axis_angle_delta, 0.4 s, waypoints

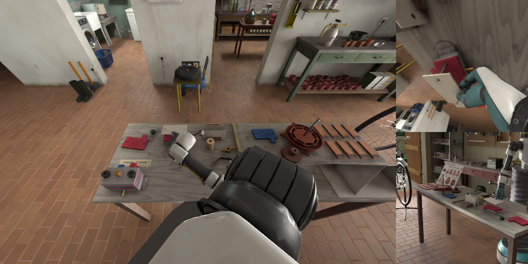R 487 -374 108, 95 -29 -15, -12 11 -99, 0, tips 15 39 124, 23 53 126, 6 54 125, -10 43 56, -22 42 51. Base. Head -50 49. Camera 42 -64 729, 42 -51 -75, -77 -64 0

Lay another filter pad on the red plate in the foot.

position: 0.0 -0.1 -1.5; rotation: 0.86 0.50 0.00 5.4; gripper: 0.0; thumb: 0.2 1.5 -0.5; index: -0.2 -0.8 -0.3; middle: 0.0 -0.6 -0.3; ring: 0.0 -0.1 0.0; little: 0.1 0.0 0.0
base: 0.0 0.0 0.1
head: 0.1 0.0
